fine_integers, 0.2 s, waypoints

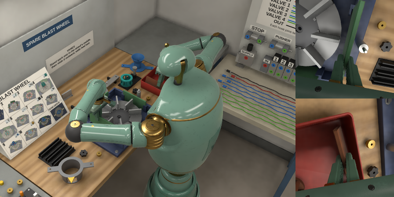R 312 -376 45, 4 35 -94, 11 93 35, 8. L 431 107 124, 0 0 -100, 12 99 0, 8. Base. Camera -313 1114 1438, 31 -66 -69, -88 -47 5
31212,-37608,4455,1870,30620,5607,769,43132,10708,12393,1960,31350,57,769,0,0,0

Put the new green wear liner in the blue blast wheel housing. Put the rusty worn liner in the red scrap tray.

30957,-39214,2696,1864,30597,5513,4393,43143,10692,10690,1763,31349,79,0,19,-37,-6
